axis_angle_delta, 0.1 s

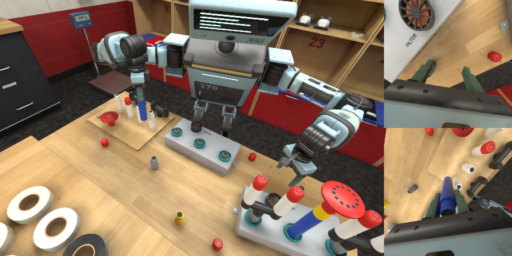R 370 -316 247, 0 -1 -100, -89 -45 0, 32. L 501 335 108, 0 0 -100, -89 -45 0, 72. Base. Camera 965 24 705, -71 -12 -70, -23 97 7

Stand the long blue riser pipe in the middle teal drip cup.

right position: 0.9 5.4 -0.4; rotation: 0.96 -0.26 -0.07 0.3; gripper: 2.6
left position: 1.4 4.7 -0.7; rotation: 0.43 -0.89 0.10 0.3
base: 0.0 0.0 0.0
